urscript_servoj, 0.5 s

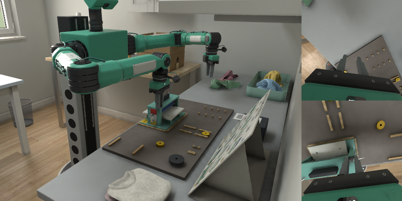R joints 90 34 -89 113 -90 91 -101, 506 -99 130, 0 0 -100, -1 -100 0, 17. L joints 95 61 -88 99 94 -96 83, 586 376 184, -1 -1 -100, 70 -71 0, 32. Torso joints 554. Base. Camera 998 -1008 546, -48 80 -36, 86 51 1
servoj([1.5768, 0.5997, -1.5592, 1.9785, -1.5644, 1.5809, -1.7565]) # right
rq_move(216) # right
servoj([1.6624, 1.0605, -1.5340, 1.7274, 1.6380, -1.6771, 1.4519]) # left
rq_move(180) # left
set_torso([0.554])
set_base([0.000, 0.000, 0.0000])

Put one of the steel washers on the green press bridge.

servoj([1.5758, 0.5986, -1.5600, 1.9783, -1.5650, 1.5811, -1.7557]) # right
rq_move(193) # right
